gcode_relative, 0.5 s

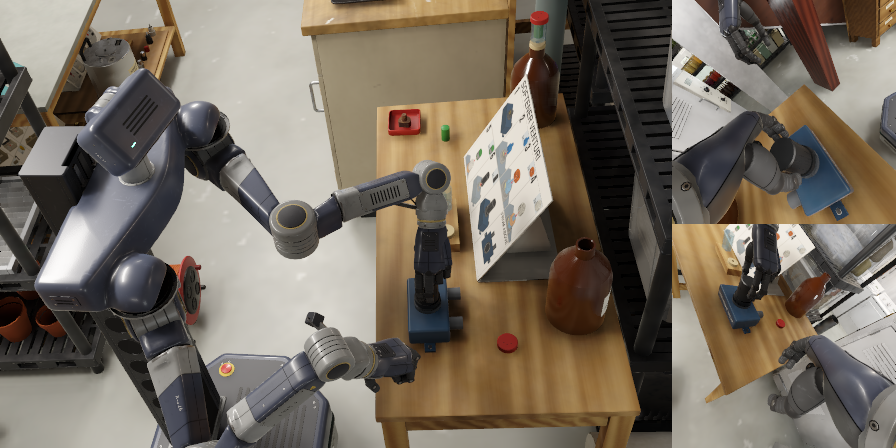R 504 -224 182, 0 -1 -100, 75 66 0, 49, tips 15 14 124, 24 79 125, 6 79 125, -10 40 66, -22 39 60. L 555 45 124, 0 0 -100, -2 100 0, 58, tips 16 -10 125, 24 -83 125, 6 -83 126, -10 -41 60, -21 -40 54. Base. Camera 666 -978 1462, -18 65 -74, 98 13 -13

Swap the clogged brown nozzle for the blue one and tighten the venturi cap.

T1 G91 G1 X0.0 Y0.0 Z0.0 A0.0 B0.0 C0.0 S49.2
T2 G91 G1 X0.3 Y-0.2 Z-0.3 A0.3 B0.0 C57.5 S57.9
T2 M100 (thumb) 0.0 -1.1 0.0
T2 M100 (middle) 1.0 -0.8 0.0
T2 M100 (ring) 0.1 1.8 2.6
T2 M100 (little) 0.2 1.1 2.6
